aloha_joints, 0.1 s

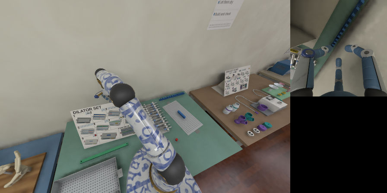R joints -26 46 -13 63 8 66 12, 638 199 196, 11 1 -99, 99 5 11, 39, tips 0 -28 147, 24 14 146, -24 14 146. Torso joints 580. Base. Camera 17 123 768, 67 -25 -70, -34 -94 0
[-0.461, 0.801, -0.225, 1.091, 0.145, 1.156, 0.207, 0.28, 0.000, -0.028, 0.147, 0.024, 0.014, 0.146, -0.024, 0.014, 0.146, 0.580, 0.000, 0.000, 0.000]

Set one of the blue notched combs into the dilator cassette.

[-0.471, 0.880, -0.217, 1.141, 0.151, 1.009, 0.229, 0.28, 0.000, -0.028, 0.147, 0.024, 0.014, 0.147, -0.024, 0.014, 0.146, 0.580, 0.000, 0.000, 0.000]
